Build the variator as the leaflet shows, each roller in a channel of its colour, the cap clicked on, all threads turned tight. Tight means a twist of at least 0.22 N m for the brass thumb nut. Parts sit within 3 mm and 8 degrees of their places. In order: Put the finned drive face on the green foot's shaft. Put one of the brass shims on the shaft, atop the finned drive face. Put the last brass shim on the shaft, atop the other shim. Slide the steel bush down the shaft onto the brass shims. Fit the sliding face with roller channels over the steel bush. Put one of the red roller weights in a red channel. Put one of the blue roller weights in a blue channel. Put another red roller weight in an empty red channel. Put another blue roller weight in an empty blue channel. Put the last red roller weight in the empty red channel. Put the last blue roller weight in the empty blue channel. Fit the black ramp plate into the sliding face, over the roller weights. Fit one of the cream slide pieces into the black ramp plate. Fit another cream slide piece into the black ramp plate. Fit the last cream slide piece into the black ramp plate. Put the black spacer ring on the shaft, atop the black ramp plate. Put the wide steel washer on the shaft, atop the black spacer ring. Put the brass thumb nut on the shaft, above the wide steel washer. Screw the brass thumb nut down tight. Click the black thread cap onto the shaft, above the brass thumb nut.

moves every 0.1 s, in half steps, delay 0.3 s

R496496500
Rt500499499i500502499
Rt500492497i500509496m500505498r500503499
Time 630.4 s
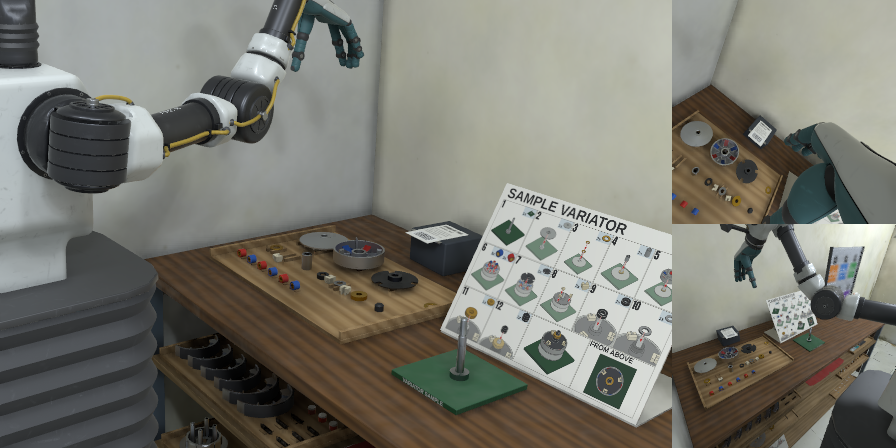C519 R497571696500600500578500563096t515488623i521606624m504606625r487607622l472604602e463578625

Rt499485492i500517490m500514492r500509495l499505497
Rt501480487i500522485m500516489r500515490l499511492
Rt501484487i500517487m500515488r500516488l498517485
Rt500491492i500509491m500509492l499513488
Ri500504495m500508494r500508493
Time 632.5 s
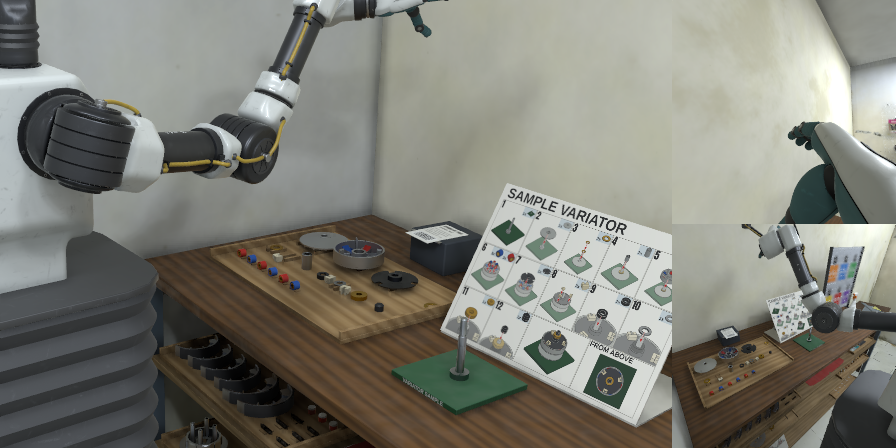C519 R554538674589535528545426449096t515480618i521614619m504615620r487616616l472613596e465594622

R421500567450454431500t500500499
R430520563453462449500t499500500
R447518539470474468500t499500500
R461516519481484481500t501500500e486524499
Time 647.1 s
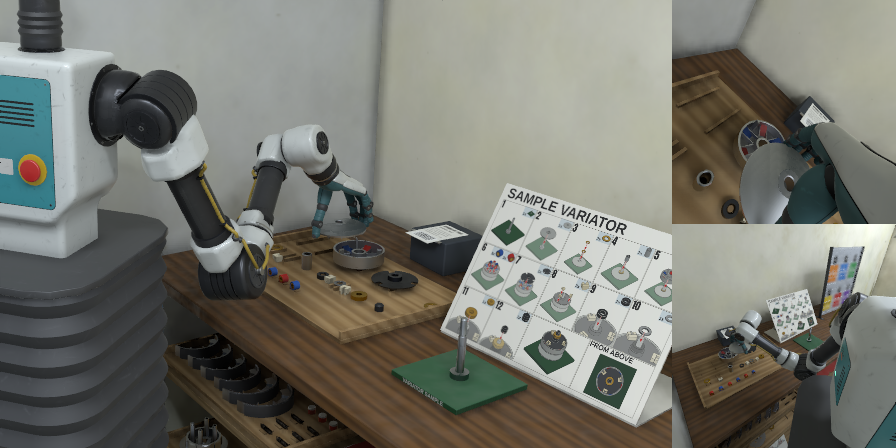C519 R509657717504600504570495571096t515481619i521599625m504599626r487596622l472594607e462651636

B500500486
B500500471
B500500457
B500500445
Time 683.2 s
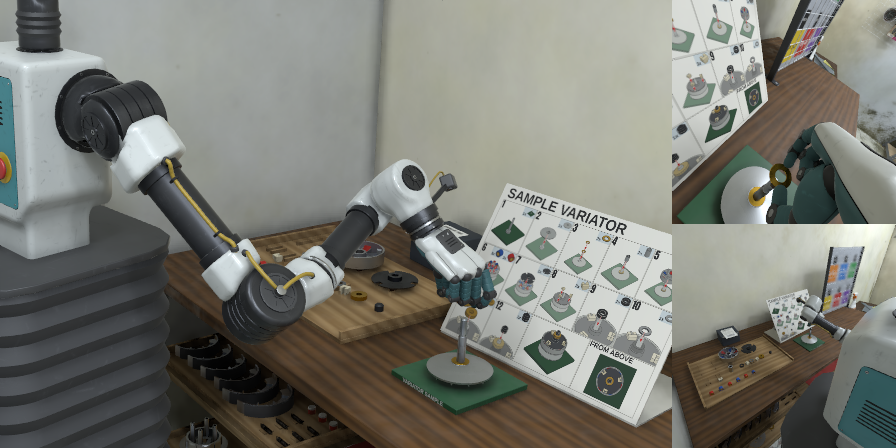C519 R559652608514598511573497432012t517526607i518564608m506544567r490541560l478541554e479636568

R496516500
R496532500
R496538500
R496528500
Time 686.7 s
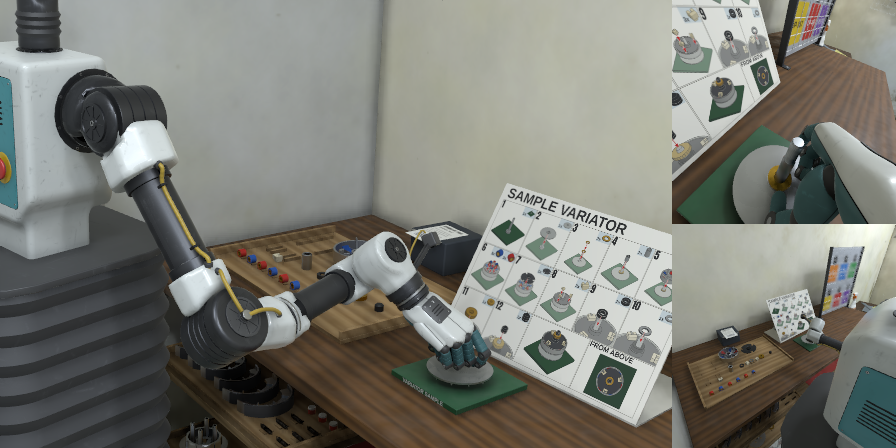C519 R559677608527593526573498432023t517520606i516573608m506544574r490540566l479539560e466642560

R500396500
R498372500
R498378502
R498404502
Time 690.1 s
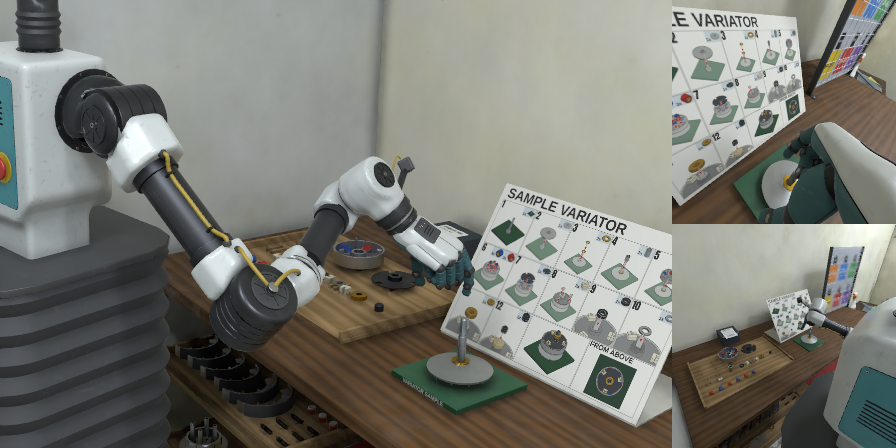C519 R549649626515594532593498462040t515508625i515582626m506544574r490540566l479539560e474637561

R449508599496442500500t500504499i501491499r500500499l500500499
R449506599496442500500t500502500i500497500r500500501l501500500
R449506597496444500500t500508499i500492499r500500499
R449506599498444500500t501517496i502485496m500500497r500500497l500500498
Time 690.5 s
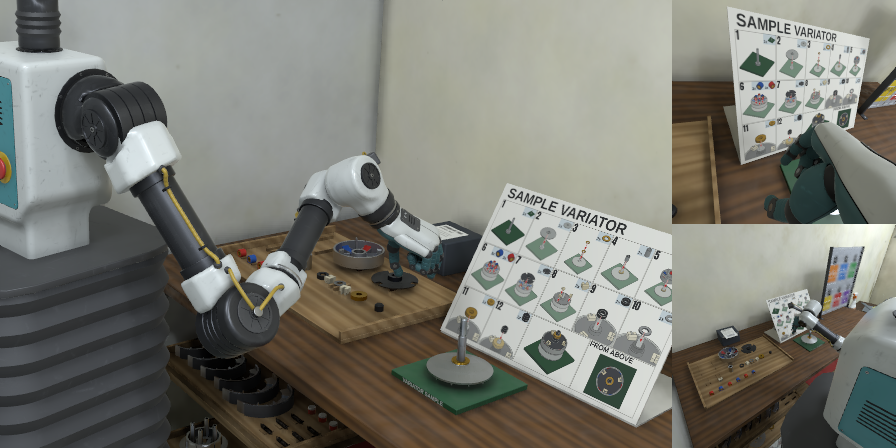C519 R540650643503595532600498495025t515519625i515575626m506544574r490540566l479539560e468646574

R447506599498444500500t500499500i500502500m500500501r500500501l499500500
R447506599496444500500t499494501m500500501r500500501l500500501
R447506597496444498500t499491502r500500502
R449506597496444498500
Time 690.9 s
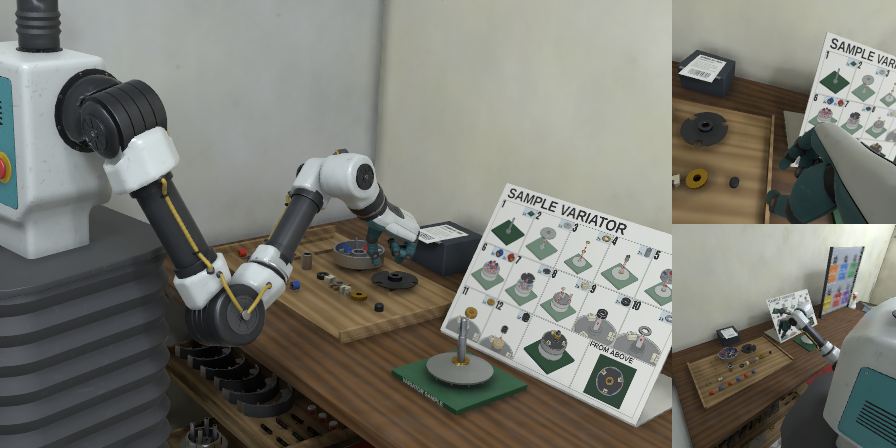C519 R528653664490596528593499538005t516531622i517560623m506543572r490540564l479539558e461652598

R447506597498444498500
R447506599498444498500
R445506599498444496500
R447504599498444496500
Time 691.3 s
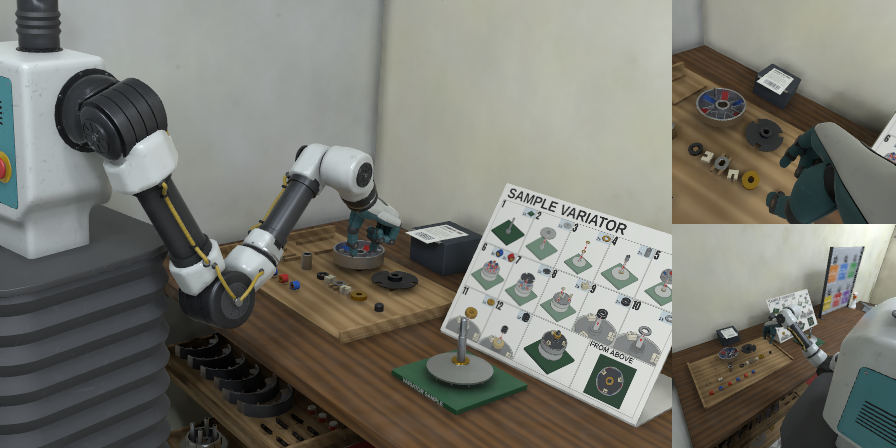C519 R519654681483596521575499566019t515523624i515571625m506543574r490540566l479539560e457651612

R445504599498444496500
R445506599498444496500
R445510597498444496500
R448516593500446496500
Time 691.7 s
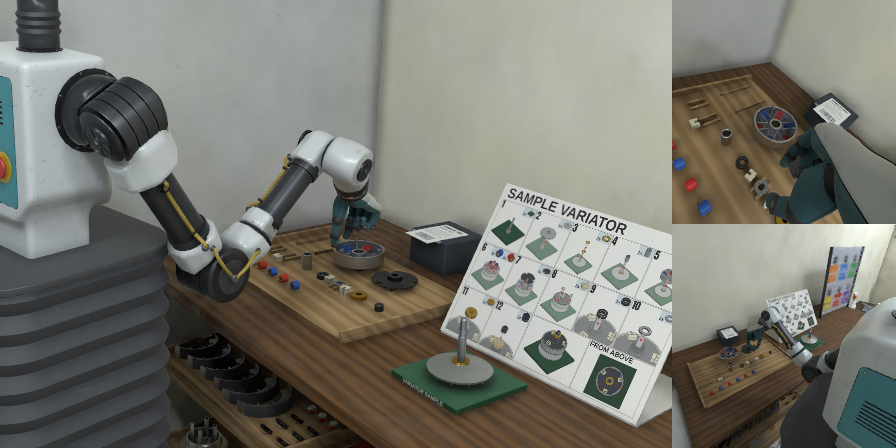C519 R508656700478597511545500590020t515522624i515571625m506543574r490540566l479539560e454646629

R452524585500452496500
R466534558500466498500
R480538531502482498500
R491526509502494498500
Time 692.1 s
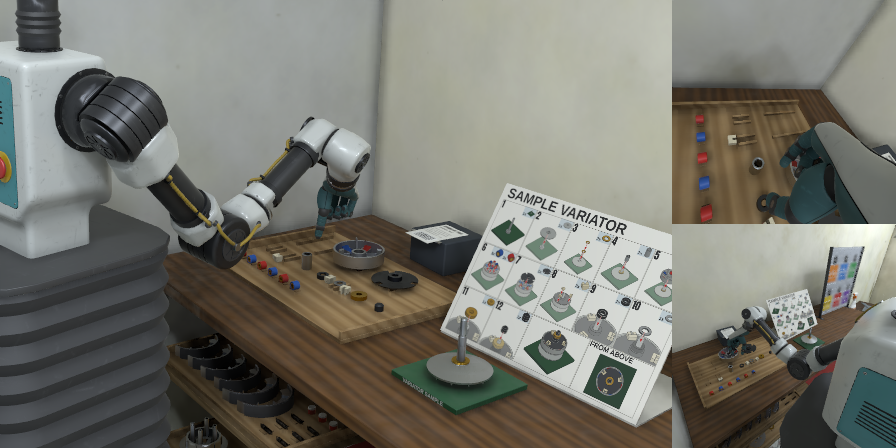C519 R498659719478597501508501600020t515522624i515571625m506543574r490540566l479539560e453636644

R496510502
hold
hold
hold
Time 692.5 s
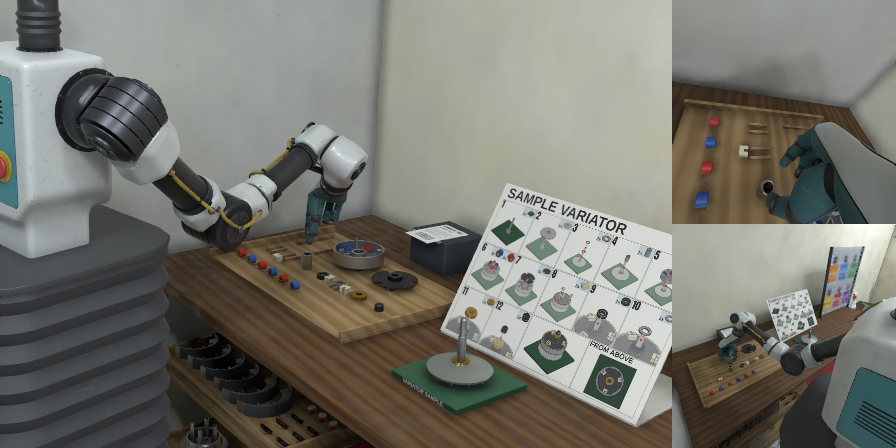C519 R493666727479598498491500600020t515522624i515571625m506543574r490540566l479539560e453632649

R496516500
R496534498
R496546498
R498542498t500506500i499496500
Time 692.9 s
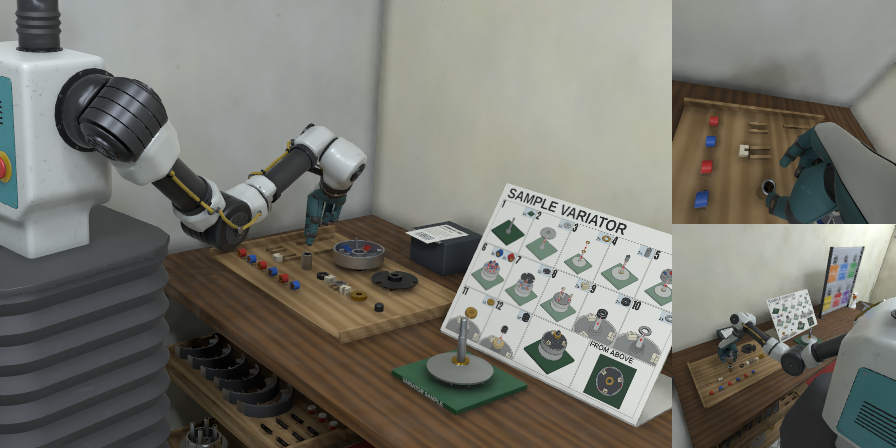C519 R493667727479598498491500600020t515522624i515571625m506543574r490540566l479539560e453632649

R496532498
R496516500t500506500i500496500
Rt500505500i500495500
Rt500504500i500495500
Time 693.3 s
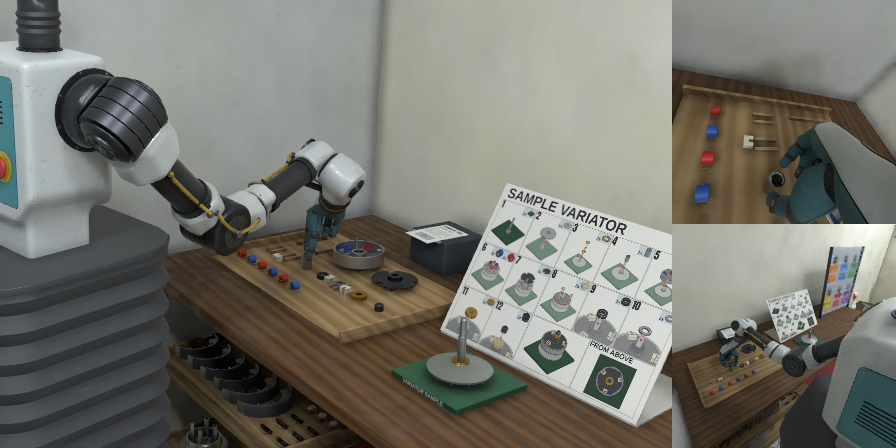C519 R493675727479598498491500600016t515525624i515569625m506543574r490540566l479539560e453633648

R498496500t500504500i500495500
Rt500501499i500498499
Rt501506498i501494498m500500499r500500499l500500499
Rt501510497i502490497m500500497r500500497l500500497
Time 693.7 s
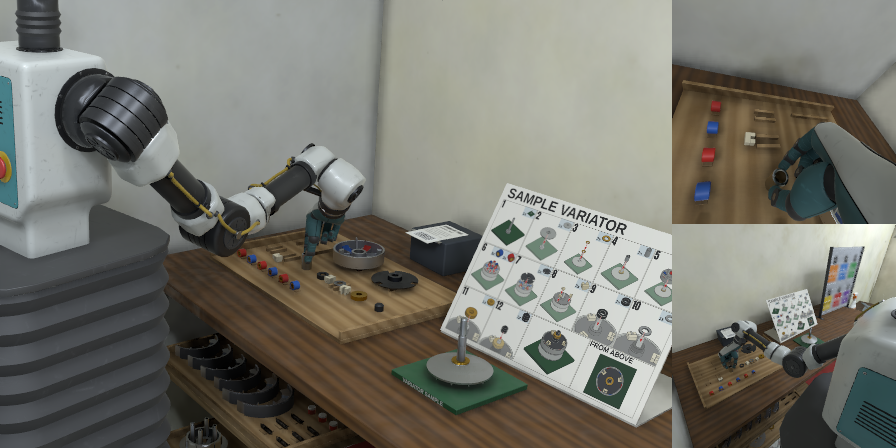C519 R493676727479598498491500600009t515530625i515565626m506543574r490540566l479539560e453634647

Rt501512497i502490497
Rm500500497r500500497l501500497
Ri501490497m500500497r500500497
Rm500500497r500500497l501501498
Rm500500497r500500497l500500498
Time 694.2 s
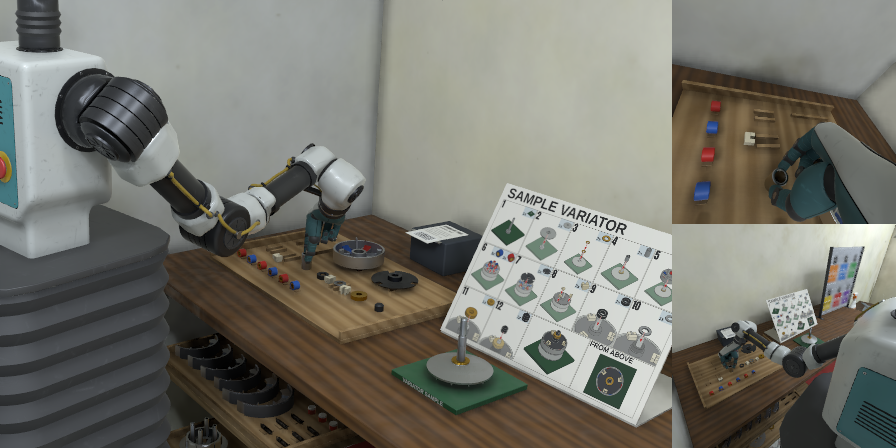C519 R493677727479598498491500600007t515531624i516563625m506544571r490540563l479539557e453634647

hold
Rm500500497r500501497l500500498
hold
Rm500500497l500501498
Rm500501498r499501499
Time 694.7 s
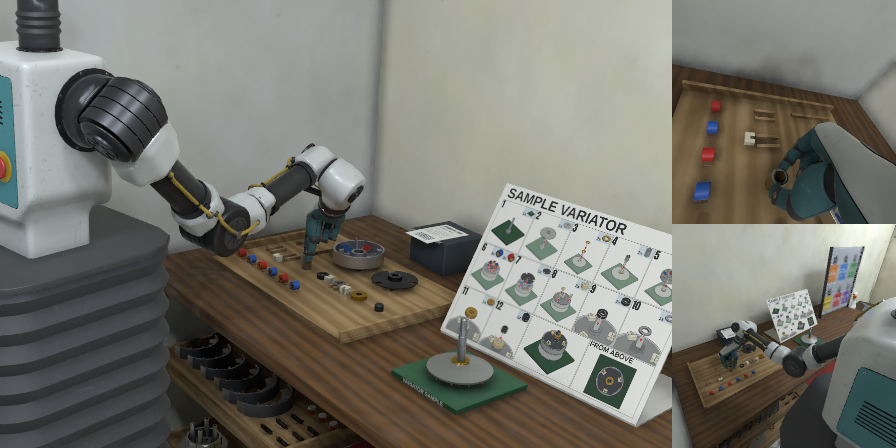C519 R493677727479598498491500600007t515531624i515563625m507544567r490540560l479539554e453634647

hold
R496498498
Rm500501499r500501499l500501499
hold
hold
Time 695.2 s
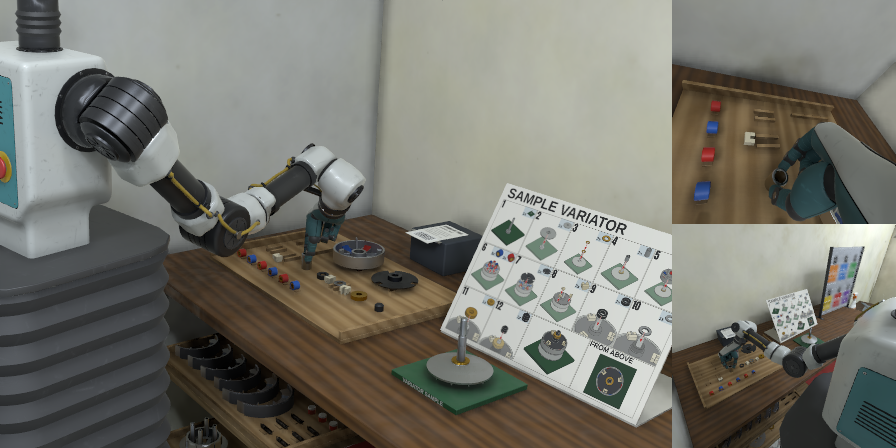C519 R493677727479598498491500600008t515531624i515563625m507545564r490541557l478541552e453634647

R498476496500502500500
R503454488500506500500
R516442465500520500500
R530448440500534500500
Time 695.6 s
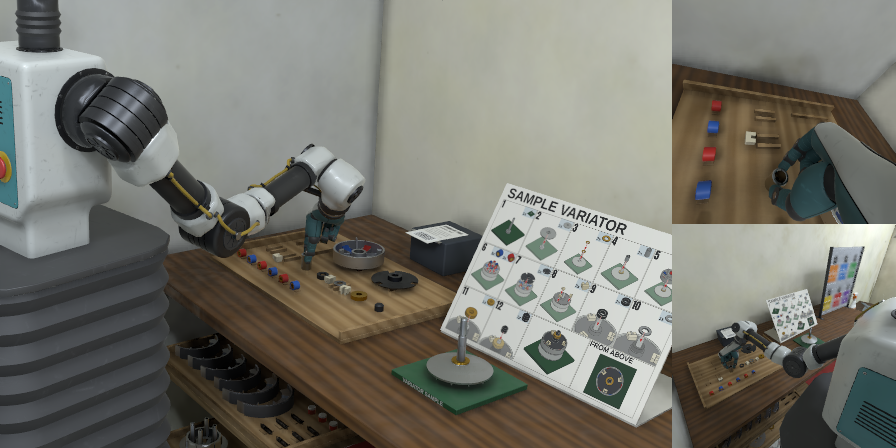C519 R493677726479598498491500600008t515531624i515563625m507545563r490542556l478541551e453634647

R540456416500546500500
R544462409500550500500
R546468405498554500500
R548470407498554500500
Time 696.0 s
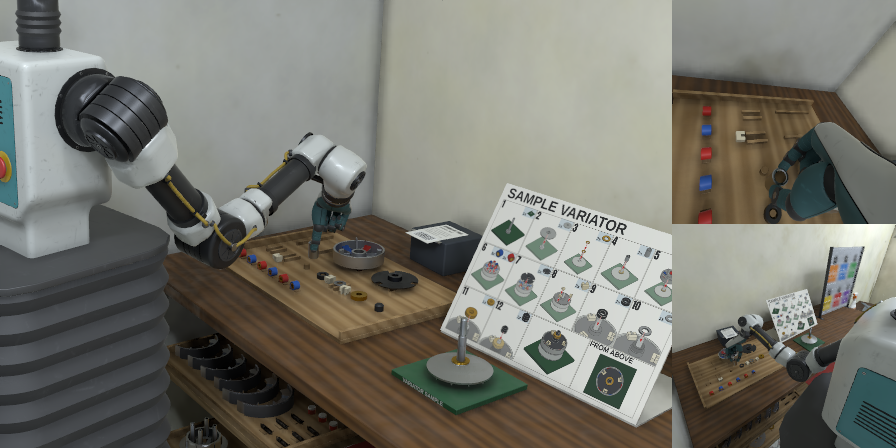C519 R498667718479598502508500600008t515531624i515563625m507545563r490542556l478541551e451638643

R546472407500554502500
R546472405500554500500
R546474407498554500500
R546474407498554500500
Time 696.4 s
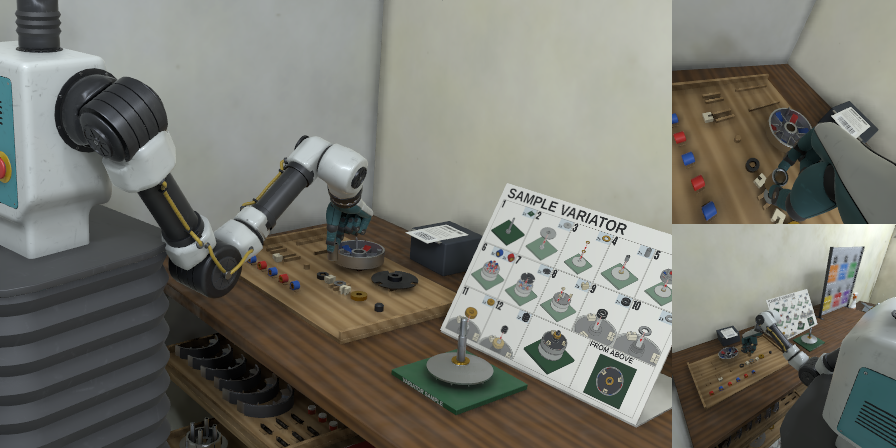C519 R509660698482598510547500588008t515531624i515563625m507545563r490542556l478541551e451648628

R546472407500554500500
R544472407500552500500
R546472407498554500500
R546474407498554500500
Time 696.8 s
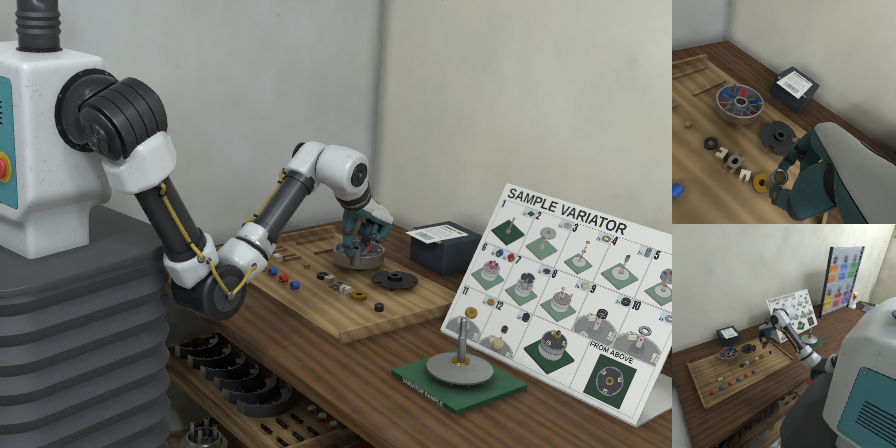C519 R518656682486598515573500568008t515531624i515563625m507545563r490542556l478541551e454651618

R546472409500554500500
R544472409500554500500
R544472407498554500500
R546472407498554500500
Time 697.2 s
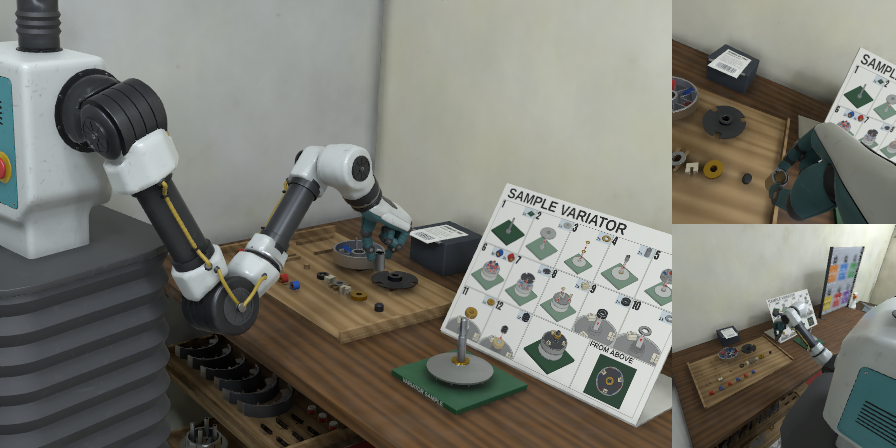C519 R528651663492598520593500537008t515531624i515563625m507545563r490542556l478541551e460652604

R546472409500554500500
R546472409500554500500
R546472409498554500500
R546472407498554500500
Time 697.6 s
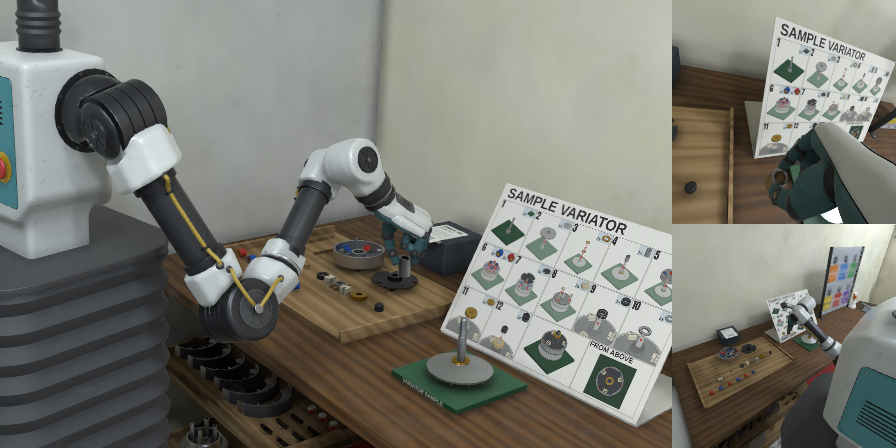C519 R538646645500598521600500501008t515531624i515563625m507545563r490542556l478541551e468648589

R546474409500556500500
R546476409500554500500
R544484415498552500500
R539496422498546500500
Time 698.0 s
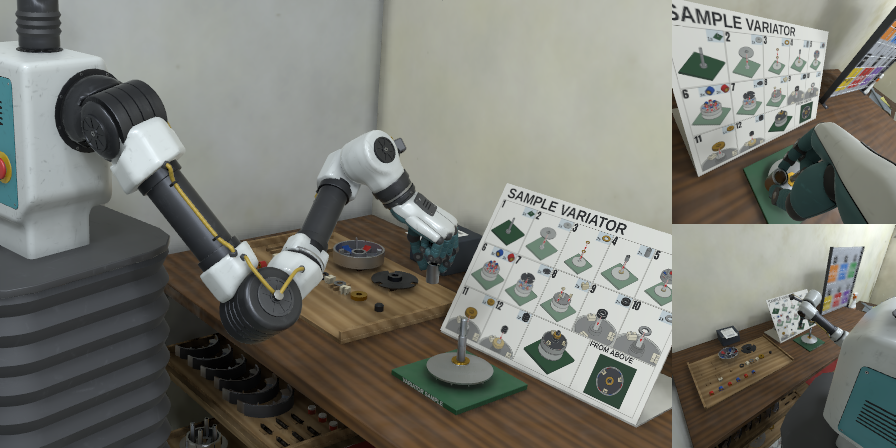C519 R548642626507598520593500464008t515531624i515563625m507545563r490542556l478541551e477639574

R526514448500532500500
R512526473500518500500
R503522492
hold
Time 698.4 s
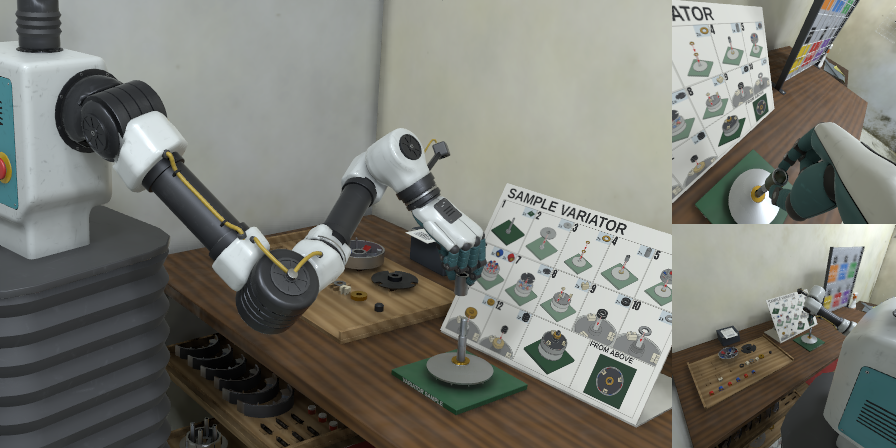C519 R557640610513598516576500436008t515531624i515563625m507545563r490542556l478541551e484629564

R498498502498500498500
hold
hold
hold
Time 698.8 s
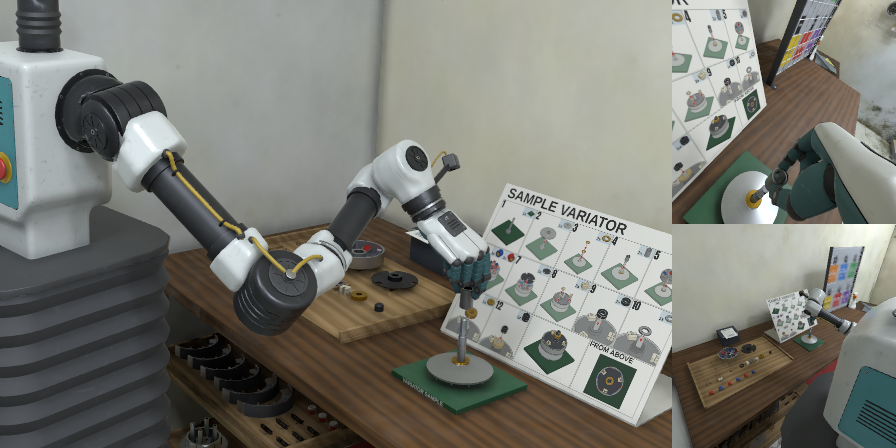C519 R558644608514598515573500432008t515531624i515563625m507545563r490542556l478541551e483629562

hold
hold
R498496504
hold
Rt502511497r500501499
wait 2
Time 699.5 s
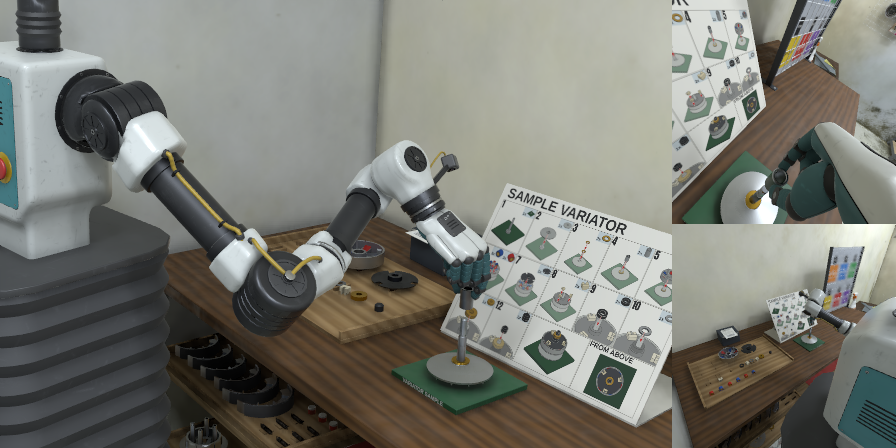C519 R558644608514598515573500432008t515531624i515563625m507545563r490542556l478541551e483629563

R498510504
R498524504500500498500
R498528504
R498522502
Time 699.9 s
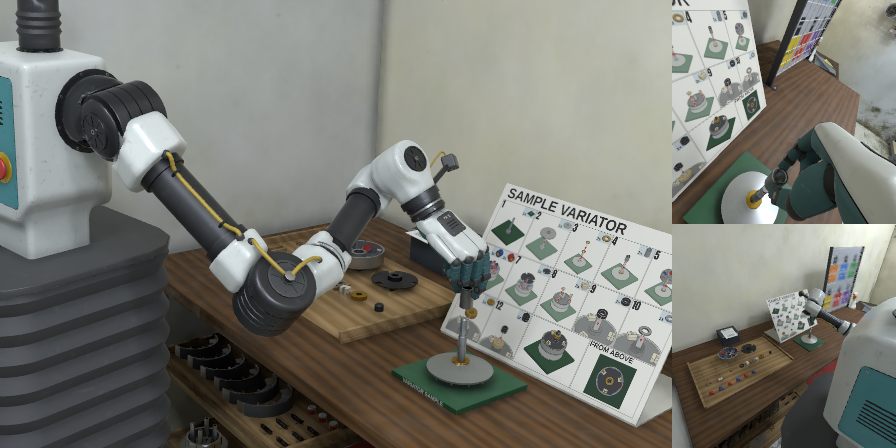C519 R558644608514598515573500432008t516531624i515563625m507545563r490543556l478542551e483630563

R498522502
R498526502
R498536502
R498548502
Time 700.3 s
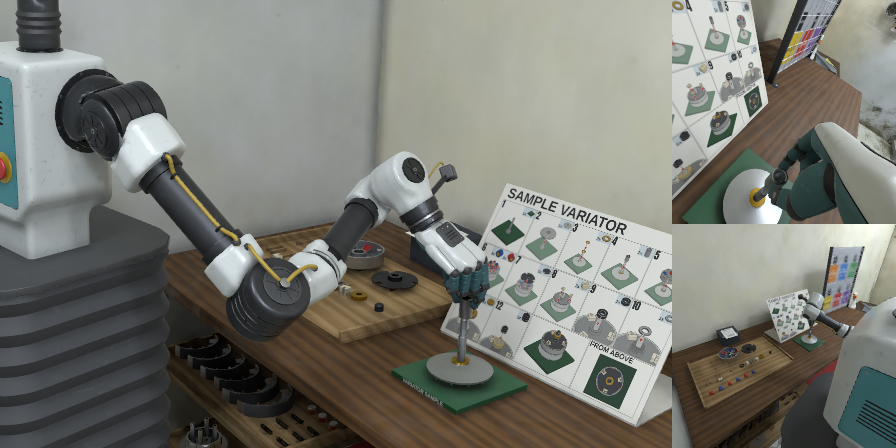C519 R558650608515598515573499432008t516531624i515563625m507545563r490543556l478542551e480633564

R498554502
R498554502
R498546502
R498536500
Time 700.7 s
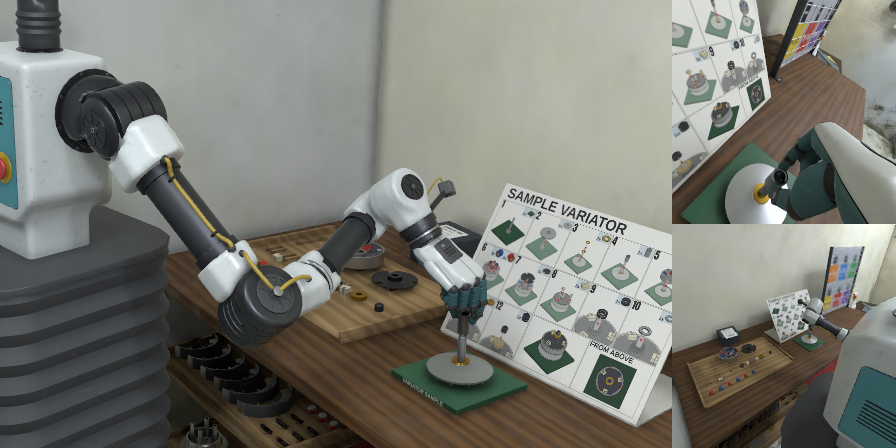C519 R558657609515598515573499432008t516531624i515563625m507545563r490543556l478542551e477636565

R498520500
hold
hold
hold
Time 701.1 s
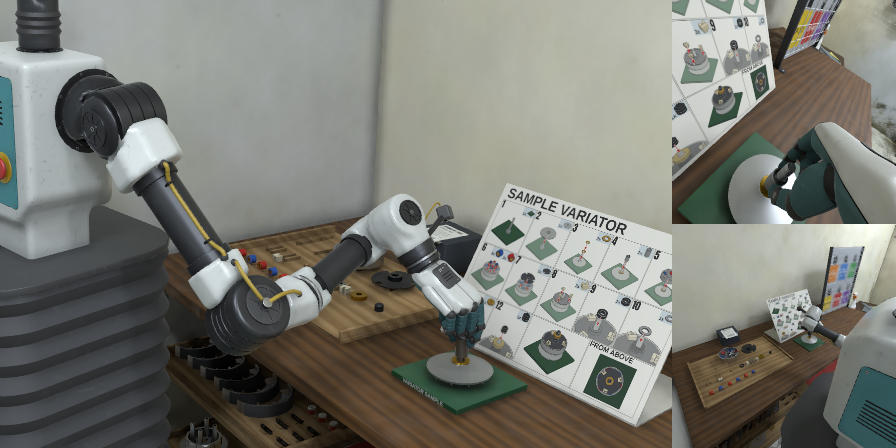C519 R558667609515598515573499432008t516531624i515563625m507545563r490543556l478542551e473640567

Rt501506499i501495499
Rt499500500i500499500
Rt500498500i500502500
Rt500496500i500504500
R500496502t500496500i500504500
Rt500495500m500500501r500500501l500500501
Rm500499505r500498504l500499504
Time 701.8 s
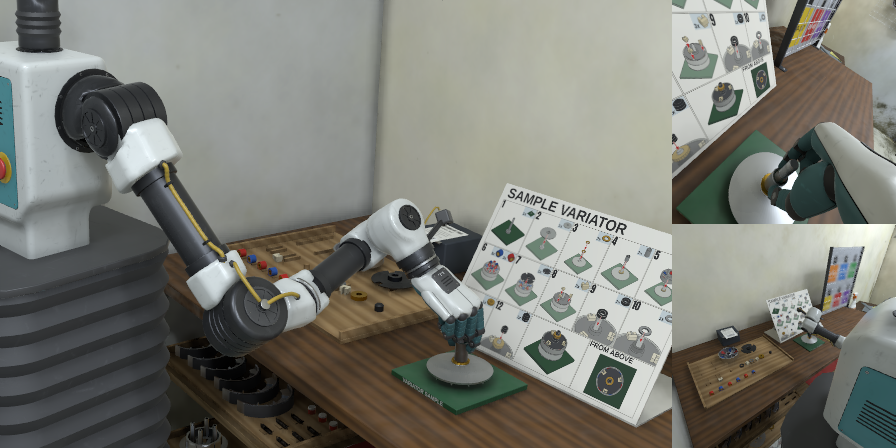C519 R558668609515598515573499432010t515530625i515565625m507545563r490543556l478542551e472640567

Ri500501500m500498507r500497505l500499503
Rm500498508r500498506l501498505
Rm500499504l500500503
Rm500499503l500500503
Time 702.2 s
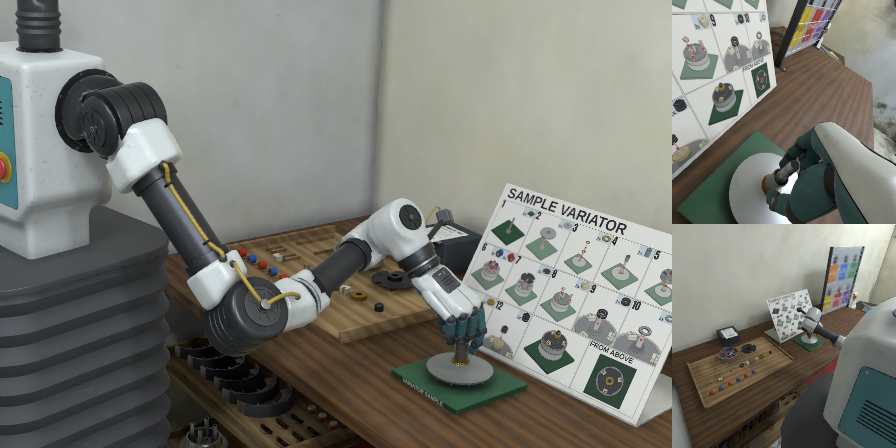C519 R558668609515598515573499432017t515524624i515569625m507545566r490541558l478541553e473641567

Rm500500502r500500502l500500502
Rr500500502
Rm499501502r500500502
R498496500r500500502l501500501
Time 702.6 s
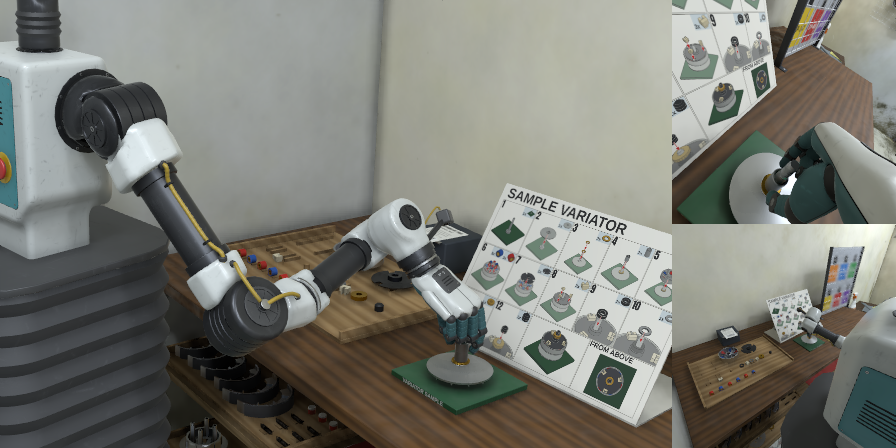C519 R558668609515598515573499432017t515524624i515570625m507542572r490540563l478540557e473641567

R498492500
R498474500
R498450504l500499501
R495426514500498500500
R492416530500494500500t500494500i500506500
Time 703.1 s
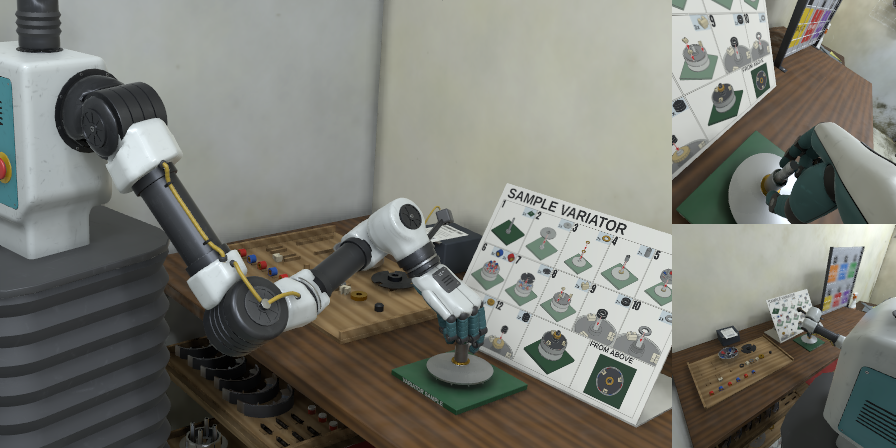C519 R558667608515598515573499432017t515524624i515570625m506543574r490540566l479540559e473640567

R486438559500488500500
R480468587500484500500
R477496609498480502500
R476506619498478500500
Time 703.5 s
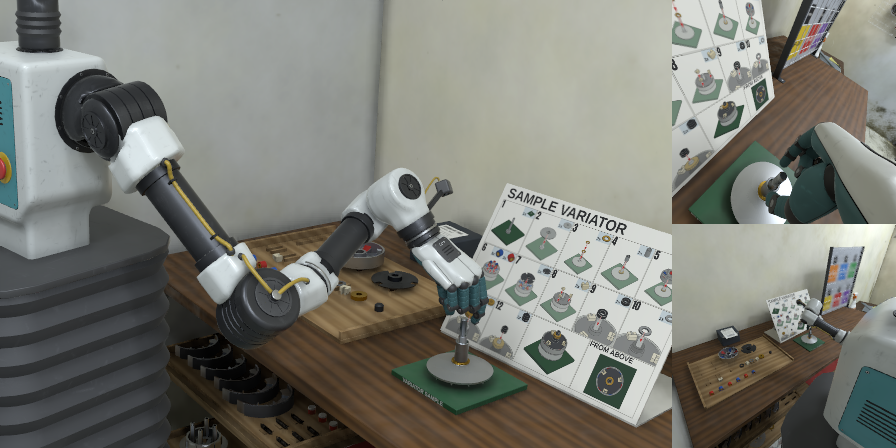C519 R557653614515598516576499435024t515520624i515574625m506543574r490540566l479539560e477638571

R474512621500478500500
R474512619500478500500
R474512617500478500500
R475510611500480500500
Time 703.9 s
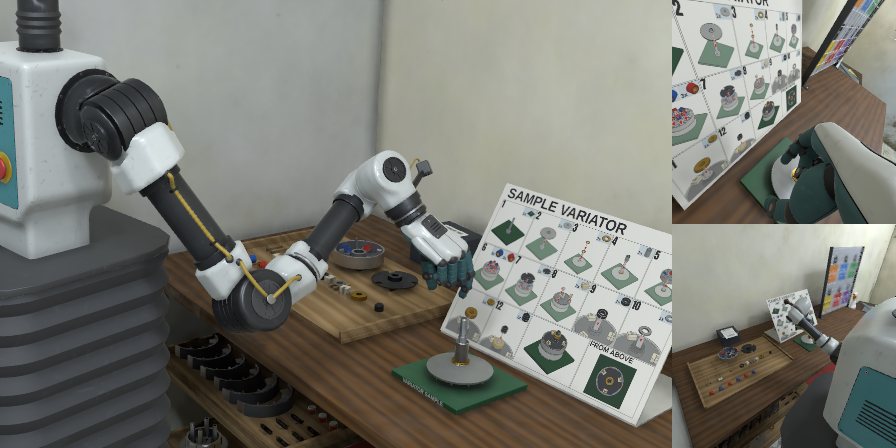C519 R553653633512598517583499444026t515518624i515576625m506543574r490540566l479539560e473645591

R478508591502482500500
R484504567502486498500
R492502536
hold
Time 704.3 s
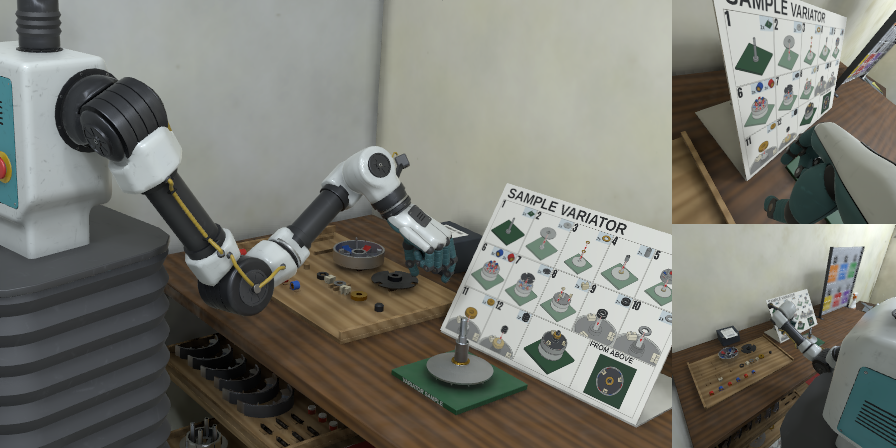C519 R548656656509598518590500457026t515518624i515576625m506543574r490540566l479539560e465647613

hold
hold
R496496500
hold
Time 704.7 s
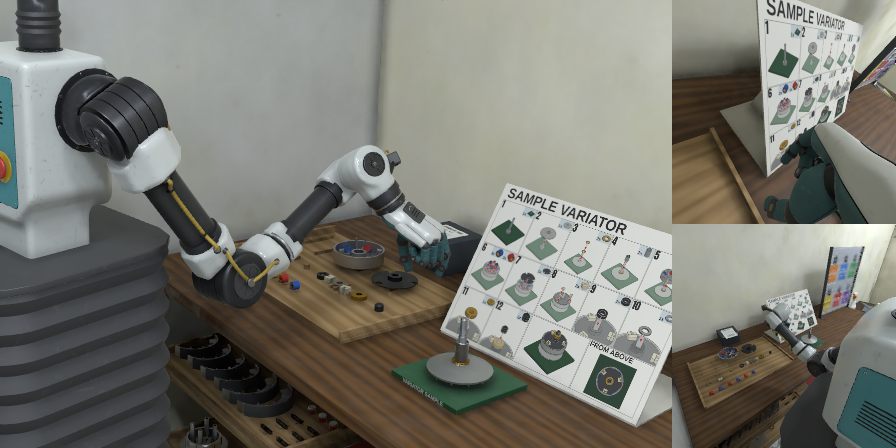C519 R547657662509598519592499461026t515518624i515576625m506543574r490540566l479539560e462647620

R494496498
hold
hold
hold
B500500501
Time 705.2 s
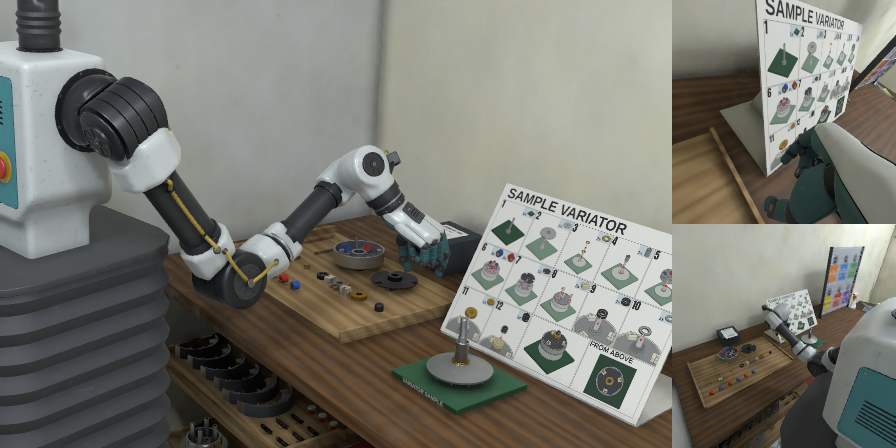C519 R547657662509598519592499461026t515518624i515576625m506543574r490540566l479539560e462647620

B500500511
B500500527
B500500541
B500500544
B500500536
